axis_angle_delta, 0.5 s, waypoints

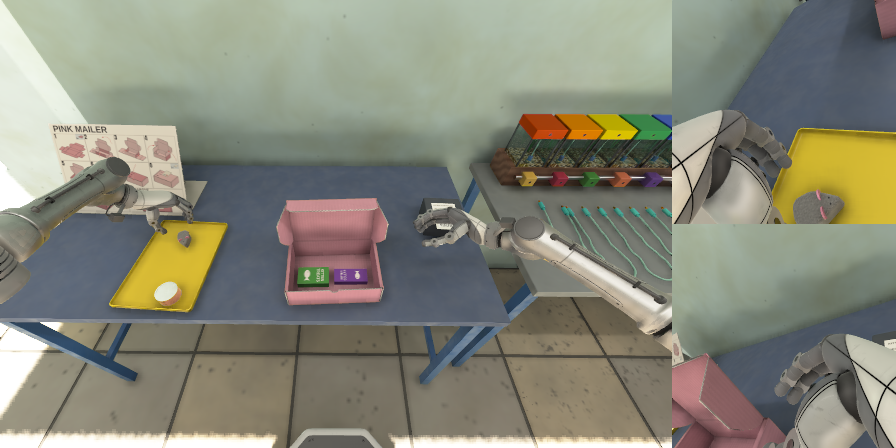R 609 -228 167, -10 90 -42, 100 9 -4, 48, tips 13 19 134, 25 83 135, 7 83 135, -11 84 131. L 712 493 81, 0 0 -100, -68 73 0, 58, tips 12 -13 134, 25 -88 136, 7 -88 135, -11 -89 131. Base. Head 0 48. Camera 135 0 729, 67 0 -74, 0 -100 0

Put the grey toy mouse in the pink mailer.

right position: 0.0 0.0 0.0; gripper: 4.8; thumb: 0.0 0.0 0.0; index: 0.0 0.0 0.0; middle: 0.0 0.0 0.0; ring: 0.0 0.0 0.0
left position: 0.1 0.0 -5.0; gripper: 5.1; thumb: 0.1 -0.6 0.0; index: 0.0 0.5 0.0; middle: 0.0 0.5 0.0; ring: 0.0 0.5 0.0
base: 0.0 0.0 0.0
head: 0.2 0.0
